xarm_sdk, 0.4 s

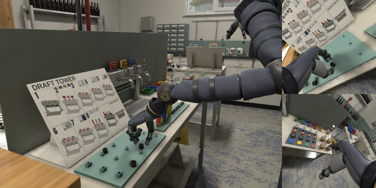R 419 -380 1226, 0 0 -100, 100 0 0, 96, tips 15 -12 123, 21 106 124, 4 106 125, -13 107 122, -28 104 102. L 259 592 863, 0 0 -100, -92 -39 0, 27, tips 15 -26 124, 24 -68 125, 6 -68 126, -10 -41 66, -21 -39 59. Base. Camera -282 1060 1233, 73 -63 -26, -65 -76 0
right.set_servo_cartesian([419.3, -379.7, 1225.7, -180.0, 0.0, 90.0])
right.set_gripper_position(850)
right.move_thumb(15.0, -12.0, 123.1)
right.move_index(21.1, 105.6, 124.2)
right.move_middle(4.0, 106.3, 125.3)
right.move_ring(-12.5, 106.7, 121.6)
right.move_little(-28.1, 104.4, 102.2)
left.set_servo_cartesian([259.4, 592.3, 863.1, 179.8, -0.1, -67.2])
left.set_gripper_position(241)
left.move_thumb(14.9, -25.7, 123.9)
left.move_index(23.7, -68.3, 125.0)
left.move_middle(6.4, -67.5, 125.8)
left.move_ring(-9.8, -40.7, 65.7)
left.move_little(-20.9, -39.4, 59.4)
base.move(0.0, 0.0, 0.0)

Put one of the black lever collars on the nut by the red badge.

right.set_servo_cartesian([419.5, -379.5, 1225.7, -180.0, 0.0, 90.0])
left.set_servo_cartesian([259.5, 591.9, 849.2, 180.3, 0.2, -66.7])
left.set_gripper_position(243)
left.move_thumb(15.0, -25.5, 124.0)
left.move_index(23.7, -69.1, 125.3)
left.move_middle(6.4, -68.0, 126.1)
left.move_little(-20.6, -39.4, 59.6)
base.move(0.0, 0.1, 0.0)
